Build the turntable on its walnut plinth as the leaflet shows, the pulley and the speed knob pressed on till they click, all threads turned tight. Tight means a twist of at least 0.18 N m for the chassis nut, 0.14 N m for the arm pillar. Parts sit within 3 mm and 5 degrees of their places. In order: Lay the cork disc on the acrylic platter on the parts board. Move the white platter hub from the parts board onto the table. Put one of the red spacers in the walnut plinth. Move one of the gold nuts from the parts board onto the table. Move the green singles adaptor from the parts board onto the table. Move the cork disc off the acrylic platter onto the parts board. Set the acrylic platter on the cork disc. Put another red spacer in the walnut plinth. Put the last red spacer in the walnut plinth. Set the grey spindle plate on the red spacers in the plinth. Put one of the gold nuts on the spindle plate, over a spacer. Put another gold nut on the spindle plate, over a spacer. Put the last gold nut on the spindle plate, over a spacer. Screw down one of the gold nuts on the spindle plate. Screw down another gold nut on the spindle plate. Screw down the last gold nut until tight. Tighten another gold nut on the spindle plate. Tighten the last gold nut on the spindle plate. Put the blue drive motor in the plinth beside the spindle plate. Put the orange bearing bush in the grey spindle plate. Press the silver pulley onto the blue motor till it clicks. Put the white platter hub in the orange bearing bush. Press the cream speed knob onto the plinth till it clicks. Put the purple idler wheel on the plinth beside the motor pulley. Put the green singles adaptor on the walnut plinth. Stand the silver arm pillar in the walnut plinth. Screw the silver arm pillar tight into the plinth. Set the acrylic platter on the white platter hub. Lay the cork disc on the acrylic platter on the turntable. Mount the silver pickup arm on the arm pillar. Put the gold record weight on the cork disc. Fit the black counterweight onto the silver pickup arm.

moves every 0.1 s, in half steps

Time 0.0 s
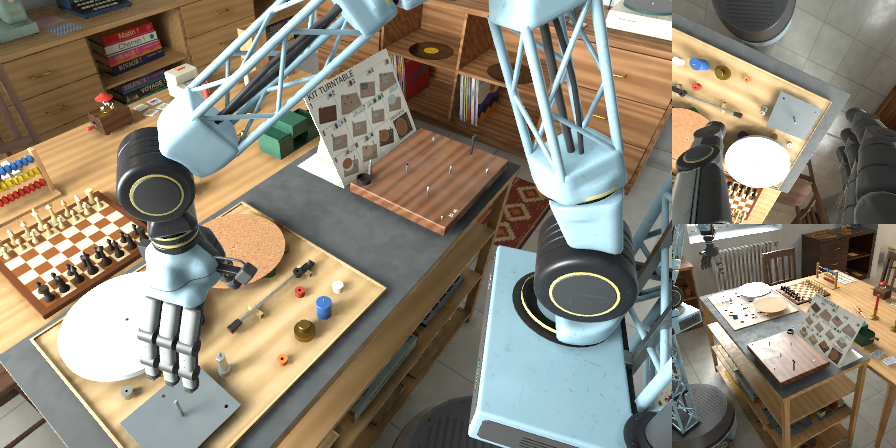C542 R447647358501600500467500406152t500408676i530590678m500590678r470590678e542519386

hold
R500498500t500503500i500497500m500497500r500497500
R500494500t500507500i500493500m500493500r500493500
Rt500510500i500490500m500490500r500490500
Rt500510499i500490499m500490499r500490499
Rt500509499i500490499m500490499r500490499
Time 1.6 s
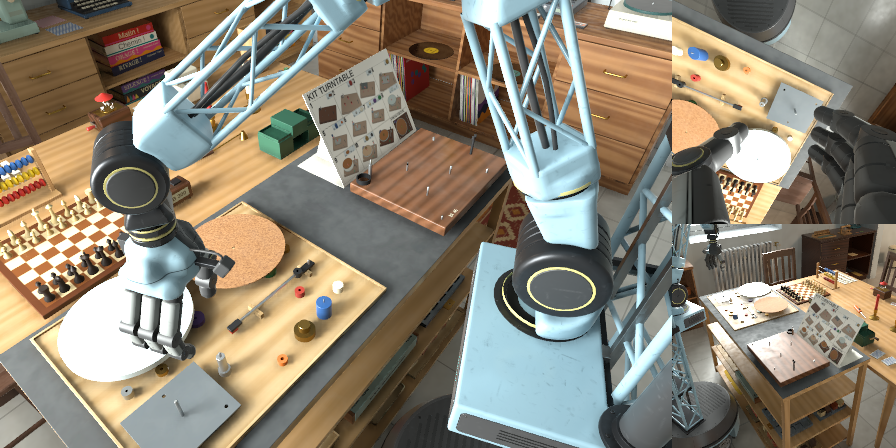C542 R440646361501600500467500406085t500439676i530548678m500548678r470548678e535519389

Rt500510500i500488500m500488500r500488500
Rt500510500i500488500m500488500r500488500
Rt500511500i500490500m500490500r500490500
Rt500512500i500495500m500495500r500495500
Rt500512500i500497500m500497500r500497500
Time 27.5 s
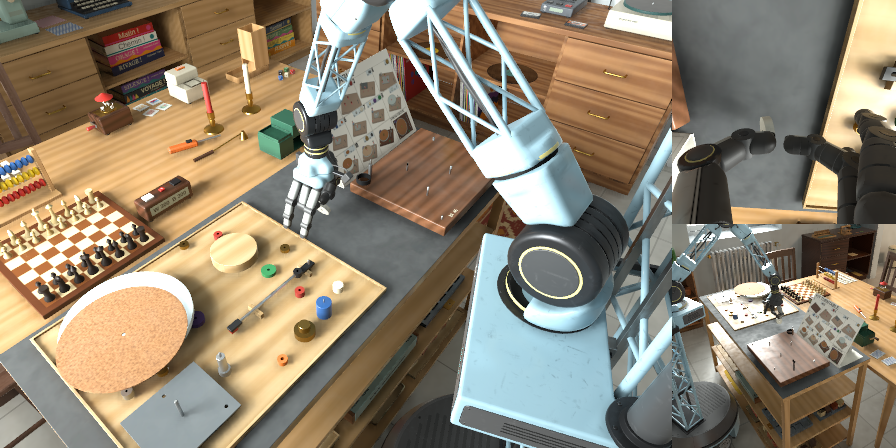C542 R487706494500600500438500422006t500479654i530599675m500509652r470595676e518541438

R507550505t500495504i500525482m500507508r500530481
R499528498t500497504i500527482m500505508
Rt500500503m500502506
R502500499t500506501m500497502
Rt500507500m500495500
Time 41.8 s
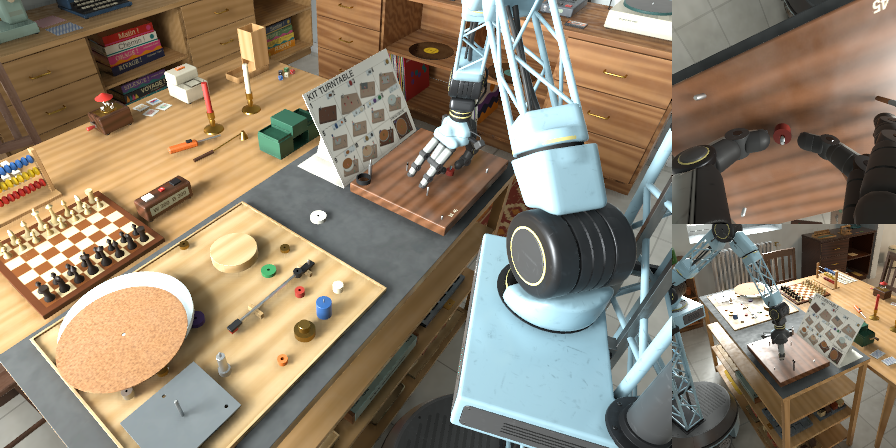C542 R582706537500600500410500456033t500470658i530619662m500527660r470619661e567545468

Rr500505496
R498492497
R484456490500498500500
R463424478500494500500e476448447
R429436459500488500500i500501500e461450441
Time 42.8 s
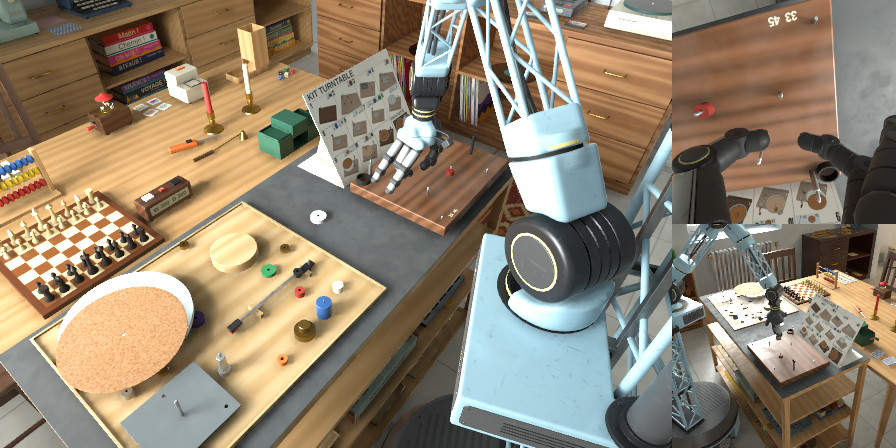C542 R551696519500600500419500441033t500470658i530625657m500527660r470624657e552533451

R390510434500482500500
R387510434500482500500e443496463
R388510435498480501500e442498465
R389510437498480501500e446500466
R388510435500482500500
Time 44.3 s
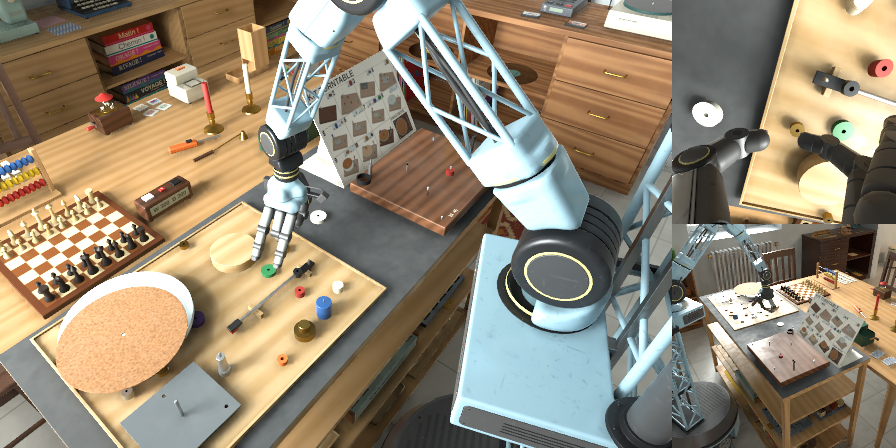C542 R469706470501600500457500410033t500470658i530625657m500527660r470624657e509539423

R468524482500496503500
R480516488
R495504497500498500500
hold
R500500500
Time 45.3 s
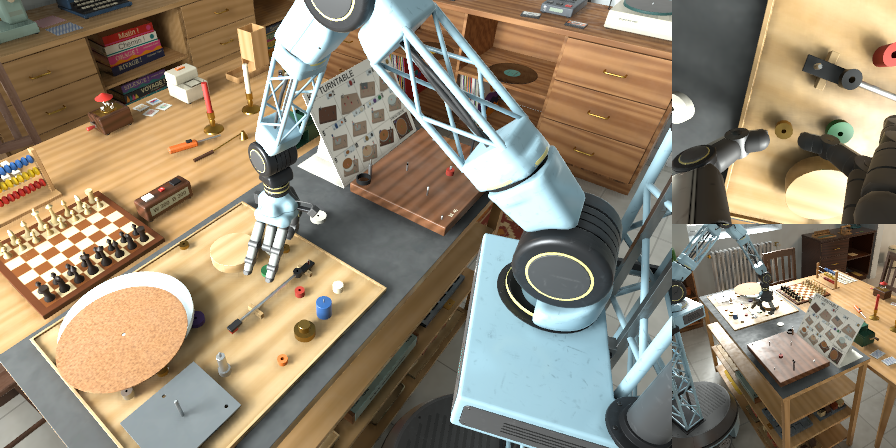C542 R463714467501600500459500409033t500470658i530625657m500527660r470624657e504545425

R500518500
R500506500
hold
hold
Rt500502500m500498500
Rt500505500m500495500
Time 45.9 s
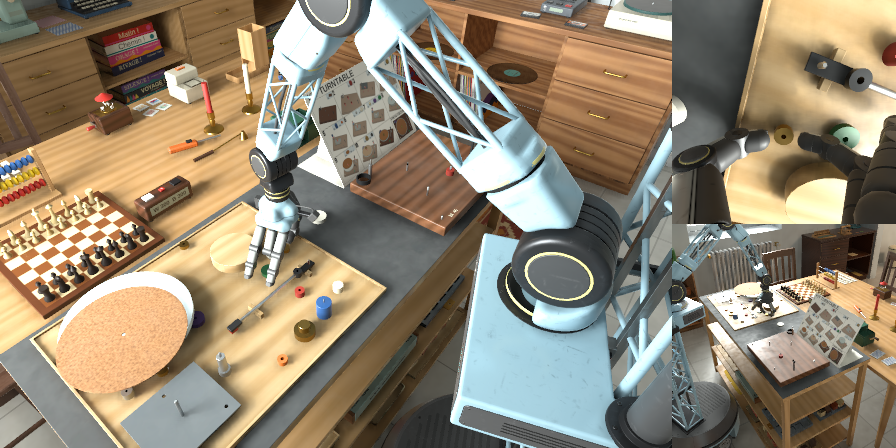C542 R463716467500600500459500409033t500471658i530625657m500527660r470624657e503547426

Rm500495500
Rt500504500m500495500
Rt500503500m500495500
Rt500503500m500495500
Rt500503500m500495500
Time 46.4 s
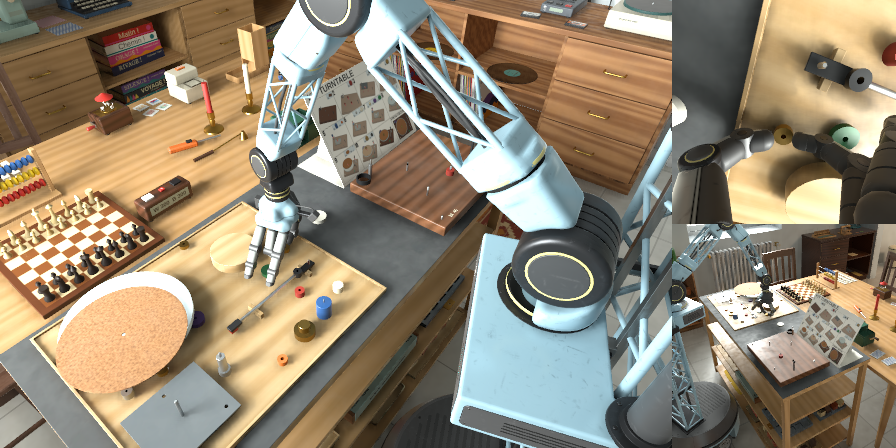C542 R463716467500600500459500409020t500476658i530625657m500519660r470624657e503547426

Rt500504500m500501500
Rt500500499m500499499
Rt500502498i500498502m500495498r500498502
Ri500495504m500494497r500493506
Ri500494505m500494498r500493506
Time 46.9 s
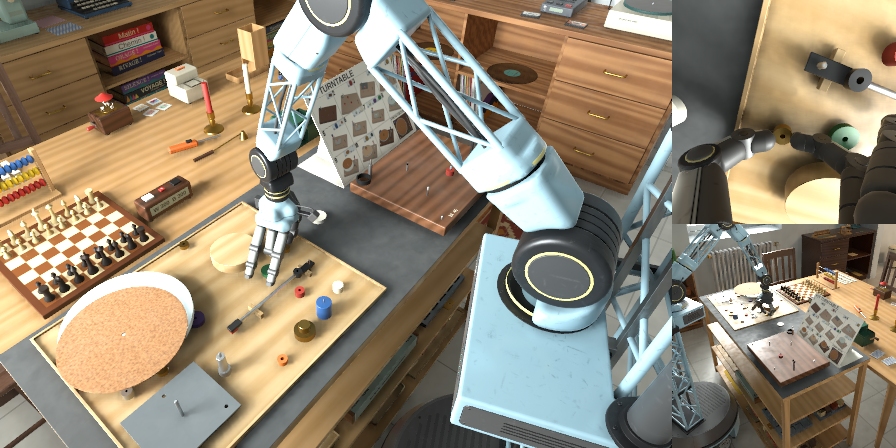C542 R463716467500600500459500409017t500477658i530623659m500518660r470622659e503547426

Rt500503498i500495504m500494498r500494505
Rt500504498i500492506r500494505
Ri500492506m500493497r500494504
Rt500505498i500492506m500492497
R500498500t500506497i500492505m500491496r500496502
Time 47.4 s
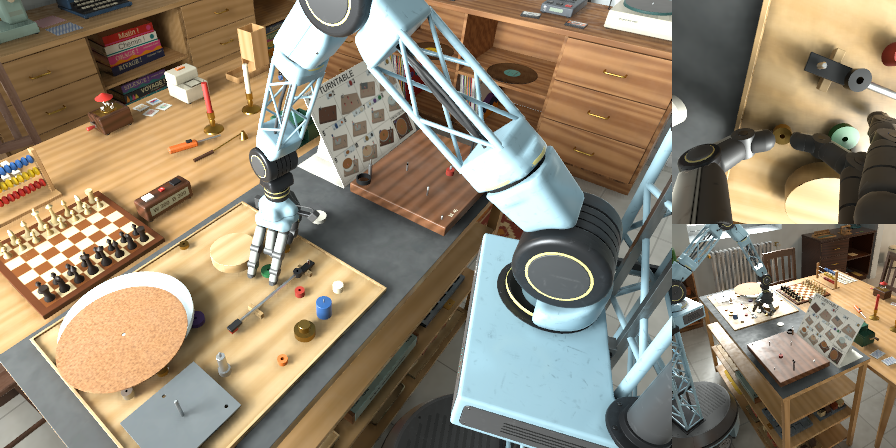C542 R463716467500600500459500409017t500477658i530611668m500517660r470611667e503547426

R500496500i500493505r500493505
R500492500t500507497i500493504m500490496r500492505
R503484500500502500500i500494503r500492505
R508456504500514500500
R515430506500528500500i500495502m500490495r500495502
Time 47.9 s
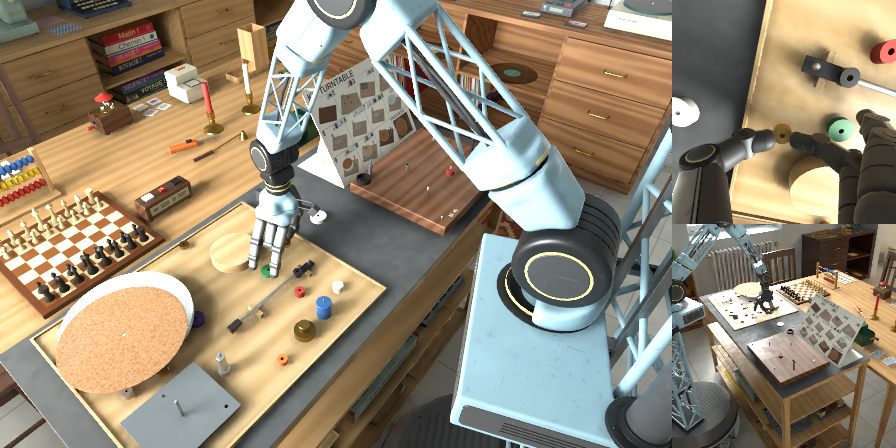C542 R464710468500600500453500412016t500478658i530601673m500517660r470602673e505543424

R524438511500548500500i500494503r500496502e521462466
R535466516500564500500i500494503r500496502e506480472
R536490520500572500500r500495502e497494480
R538496519500572500500e493498485
R538498516499572498500e492502486
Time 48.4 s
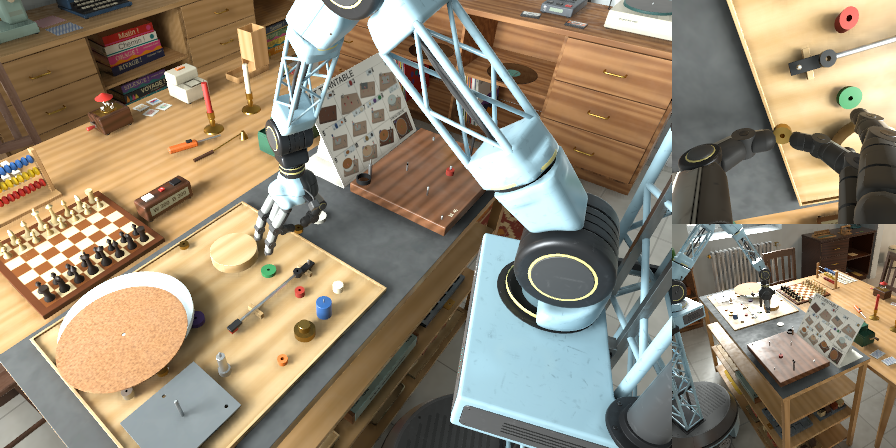C542 R473703472500600501411500455016t500478658i530595676m500517660r470595676e508538417

R536498517499572498500e490502487
R538500519500570500500e489504489
R538500519500570500500
R539502518500572500500
R538500519502572499500
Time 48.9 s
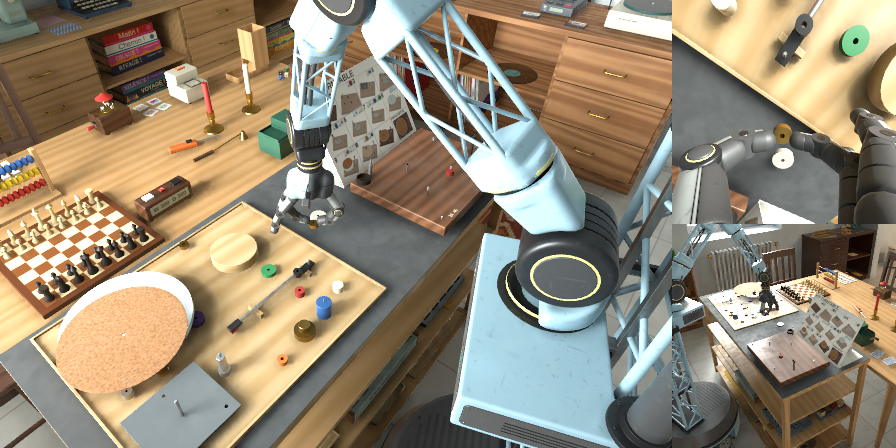C542 R483703477500600500402500520016t500478658i530595676m500517660r470595676e505538415

R539500518500570497500
R536500517499570498500
R538502519500572500500e487512493
R538500519500572500500e485512491
R537502514500572500500e482514494
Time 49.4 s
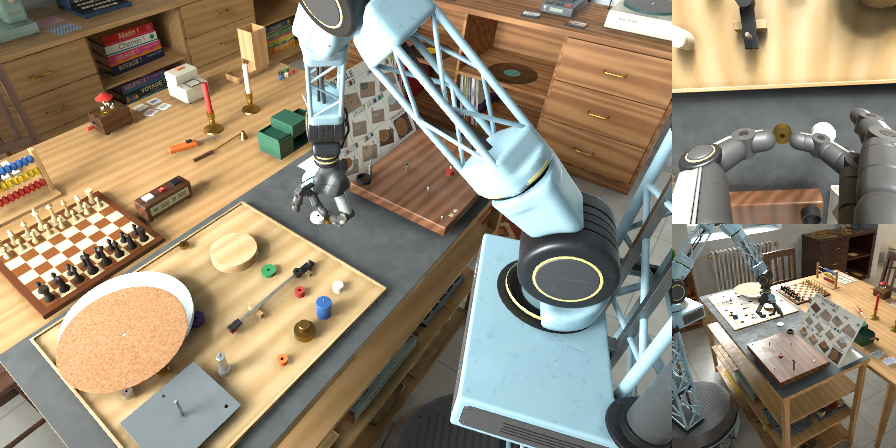C542 R492703481500600500431501572016t500478658i530595676m500517660r470595676e502541413

R536506517500572500500e482516499
R538516519502570499500e479522506
R535524516502566499500e479528512
R524538511500546500500e479532519
R512548506500522500500e483534526
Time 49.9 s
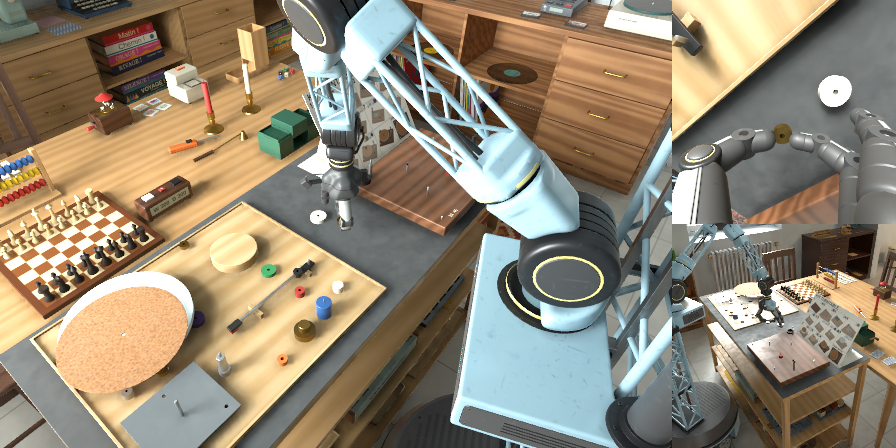C542 R501708485500600500484500599016t500478658i530595676m500517660r470595676e497547415

R505554503500510500500e485534530
R503550500501508502500e488530530
R503530500
hold
hold
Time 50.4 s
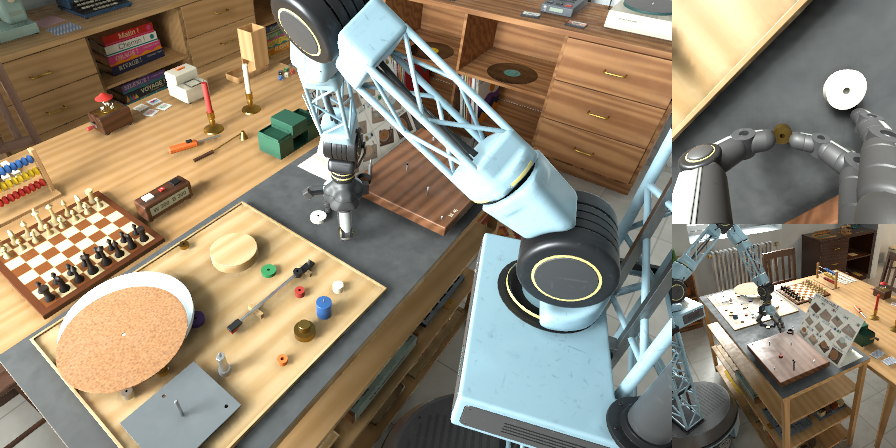C542 R502718486500600501489499599016t500478658i530596676m500517660r470595676e494553421

hold
Rt500505498m500492496
Rt500502499i500499500m500497499
Rt500499500i500501500m500501500
Ri500501500
Rt500498500i500500501m500502500
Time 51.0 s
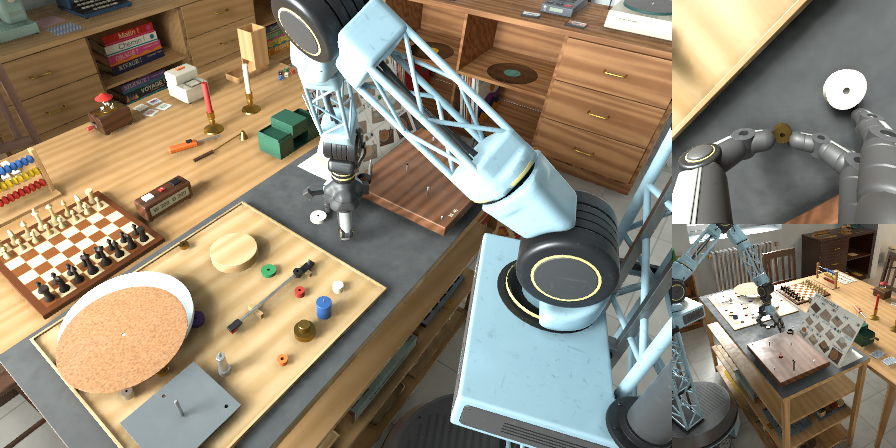C542 R502718486500600501489499599017t500477658i530597676m500517661r470595676e494553421

Rt500498500i500499500
Rt500496500m500504500
Rt500494500i500505497m500508500r500509496
Rt500491500i500520488m500510499r500514493
Rt500490501i500518489m500511499r500526484
Rt500493500i500519487m500508500r500518487
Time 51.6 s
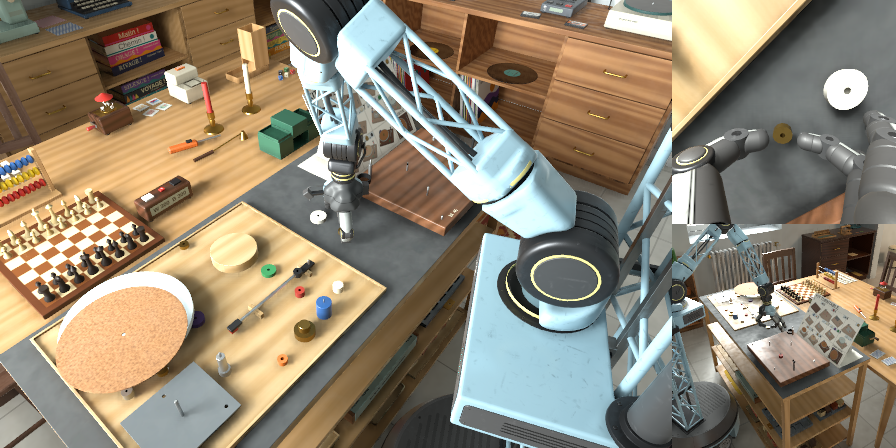C542 R502718486500600500490500599036t500468658i530611667m500528660r470611668e494553421

R500500500i500513490r500512490
R498494497r500505496
R475466481500502500500m500501500r500507494
R448440460502504499500
R421446435503504500500
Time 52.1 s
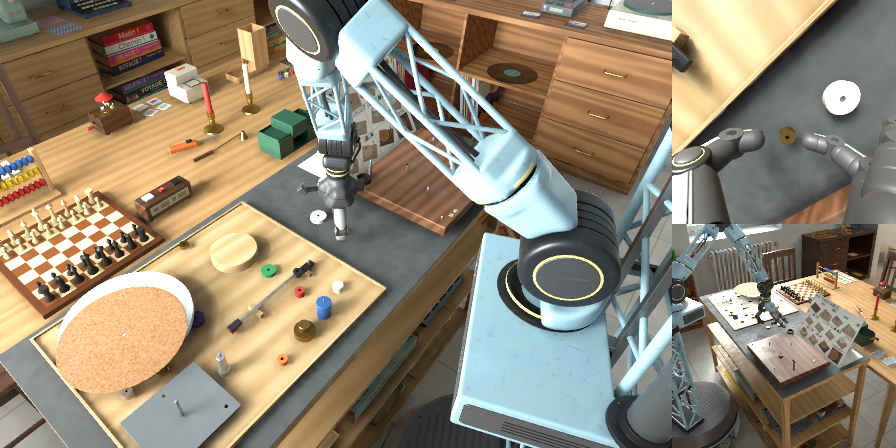C542 R499713484500600500491500600045t500464658i530624658m500533660r470622660e494549413

R404472423504504499500e476488395
R396488419504506499500t500501500e467504391
R395490415504506499500e470510391
R395488415504504502500e477510396
R403492421504504502500
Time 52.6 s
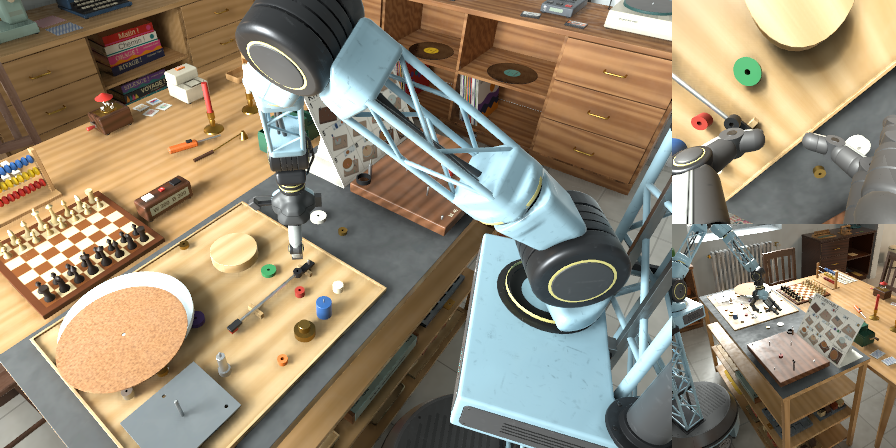C542 R470706461500600505496495600045t500465658i530624657m500533660r470624658e487549385

R425504440503504500500
R451514460
R465518472500502500500
R469518476501502502500
R479512483
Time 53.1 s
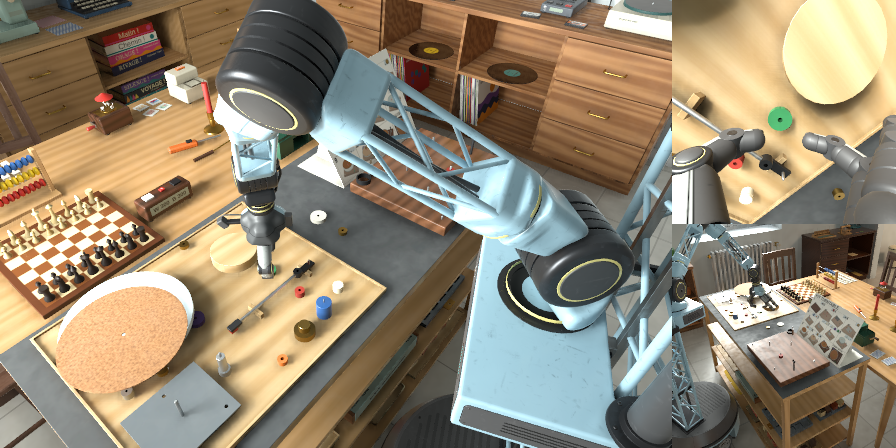C542 R457709450501600506499494600045t500465658i530624657m500533660r470624658e483554372

hold
hold
hold
hold
R498528501
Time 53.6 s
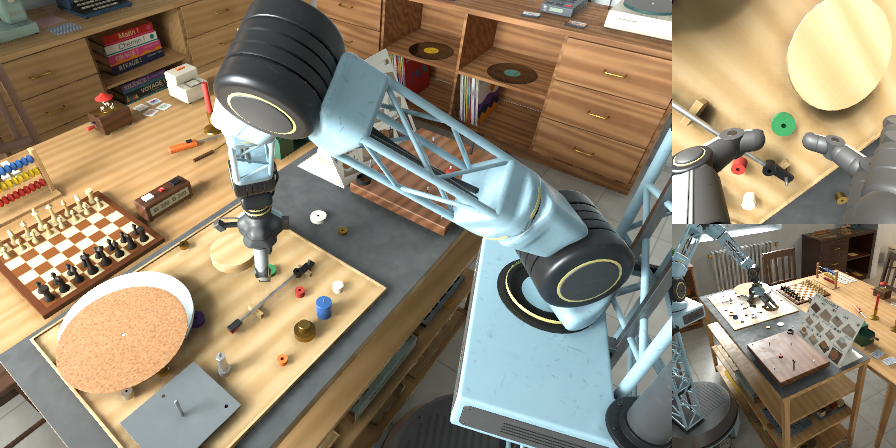C542 R455710449500600507499493600045t500465658i530624657m500533660r470624658e483554372

R500554503
R500544503
R500514500
R502498499
hold
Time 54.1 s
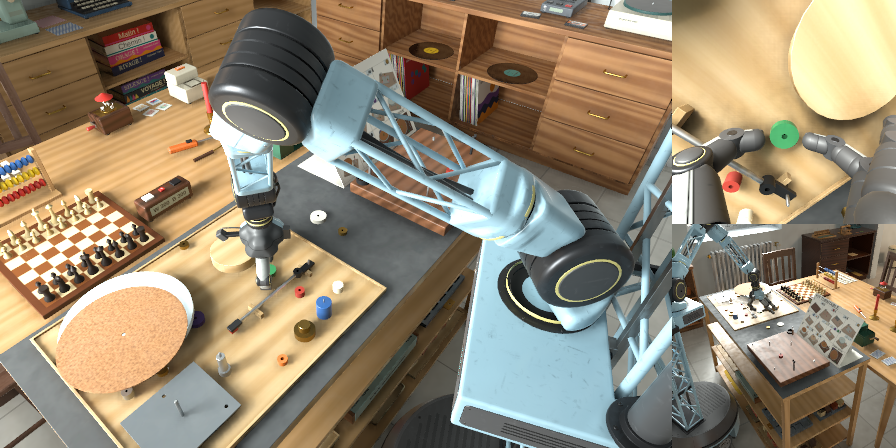C542 R455717449500600507499493600045t500465658i530624657m500533660r470624658e480558375

hold
hold
Rt500501500m500496500
Rt500503500m500495500
Rt500504500m500495500
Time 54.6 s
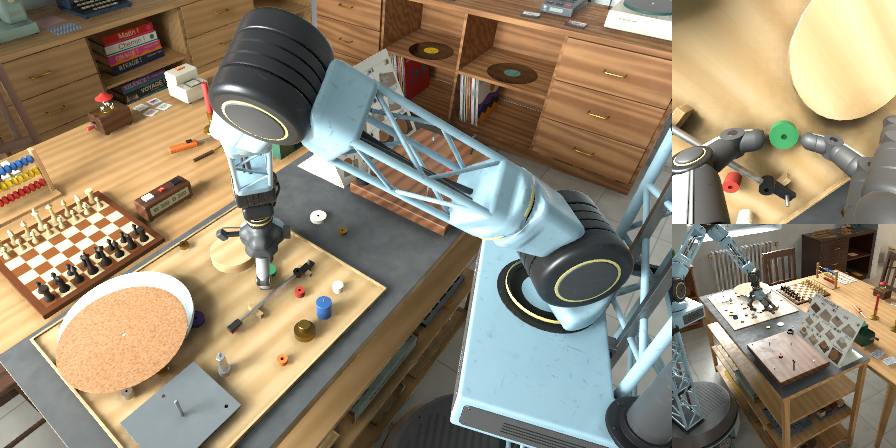C542 R455717449500600507499493600041t500466658i530624657m500530660r470624658e480558376

Rt500506500m500495500
Rt500505500m500495500
Rt500504500m500495500
Rt500504500m500495500
Rm500495500
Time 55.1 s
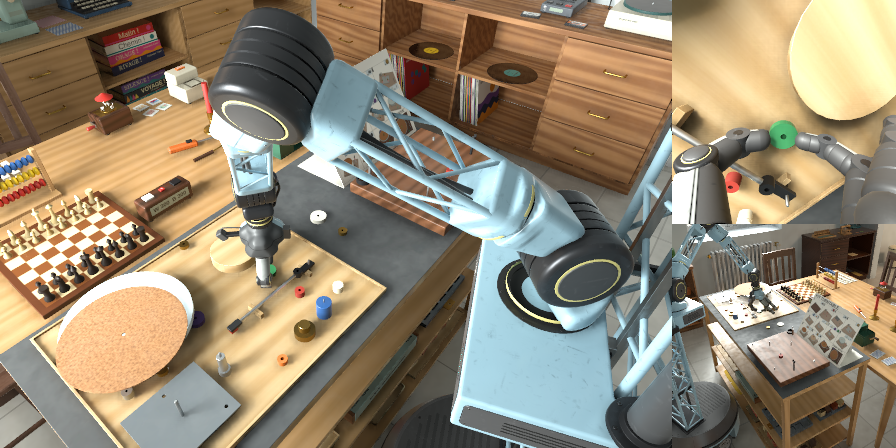C542 R455717449500600507499493600028t500472659i530624657m500523660r470624658e480558376

Rt500499499m500499499
Rt500503497i500497502m500493496r500499501
Rt500507496i500493505m500487493r500495504
Rt500510495i500493506m500483491r500491507
Ri500492506r500492507
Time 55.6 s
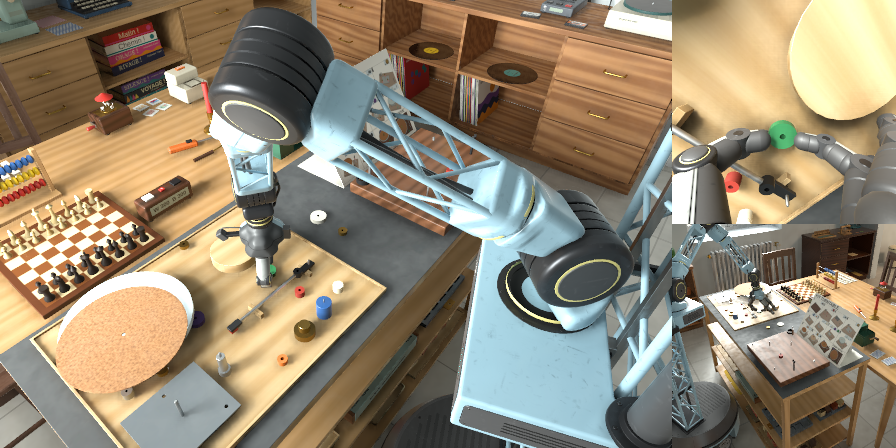C542 R455717449500600507499493600027t500472658i530619661m500522660r470621661e480558376

Rt500511495i500492506m500482491r500492506
Ri500492505r500492506
Ri500492505r500492505
Ri500492505r500492505
R500498500i500492505r500494504
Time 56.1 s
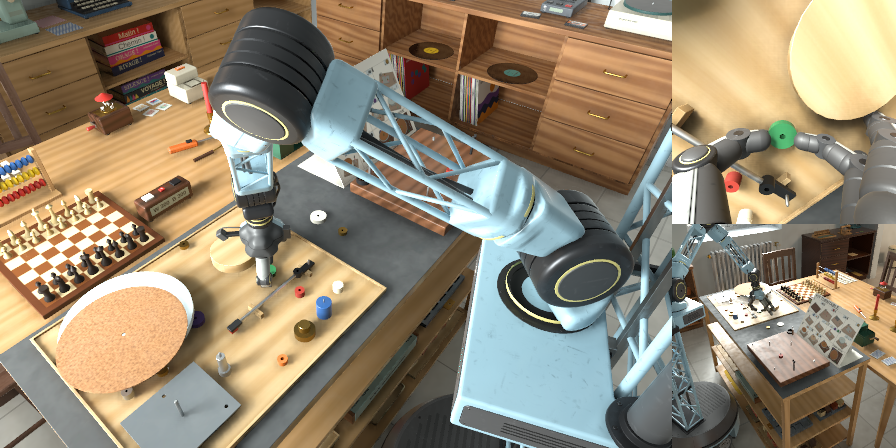C542 R455717449500600507499493600027t500472658i530607670m500522660r470607670e480558376

R500496500i500492505r500493504
R500494500i500491504r500496502
R500492500
R511476511i500495502r500498501e508488494
R533450530
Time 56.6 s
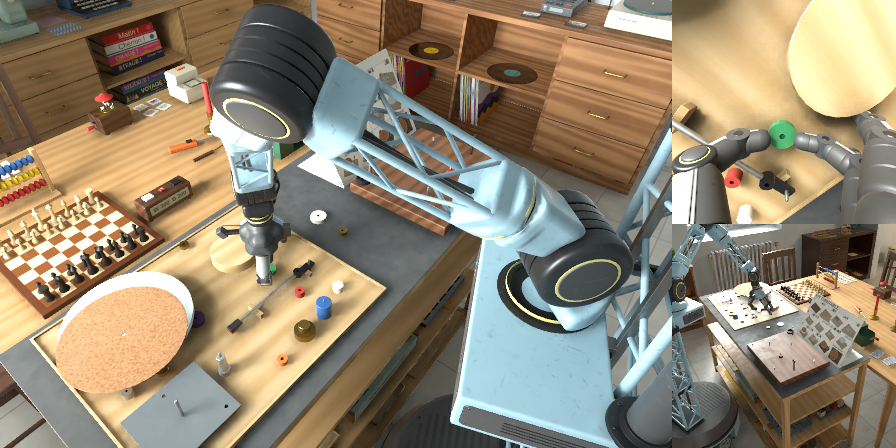C542 R456714450500600507499493600027t500472658i530595676m500522660r470601674e481557375

R561448551r500497501
R588470573
R605492578
R614498571r500497501e529476582
R625500552e535474574
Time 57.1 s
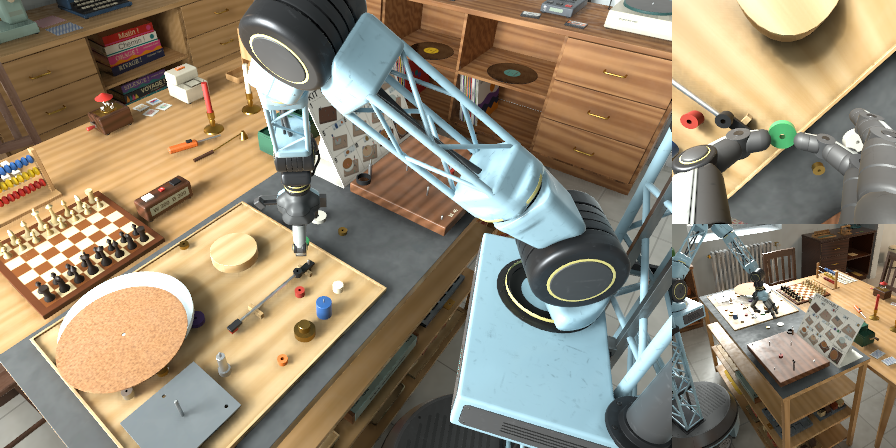C542 R479707467500600507499493600027t500472658i530594676m500522660r470597675e489547391

R630500535
R632504519
R628506504
R604518497e543480565
R564532498e519504556
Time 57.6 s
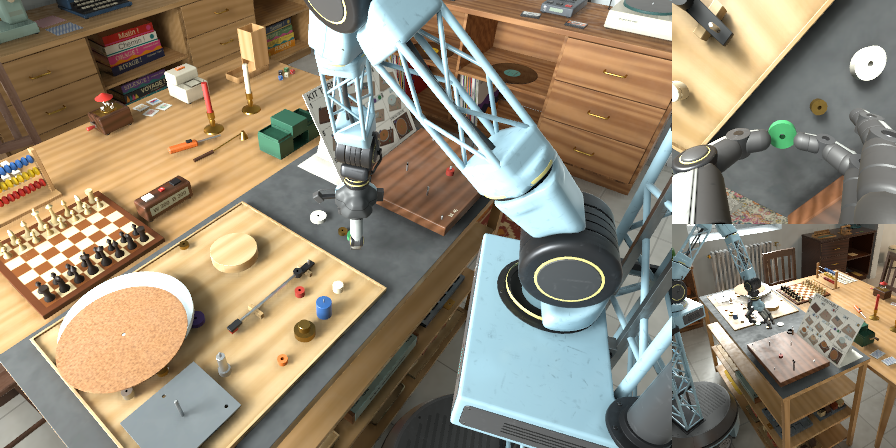C542 R511709471499600507499493600027t500472658i530594676m500522660r470595676e504538412

R533544500e505518555
R520546500e505522555
R517536499e507518545
R510518500e507510525
Re503502508
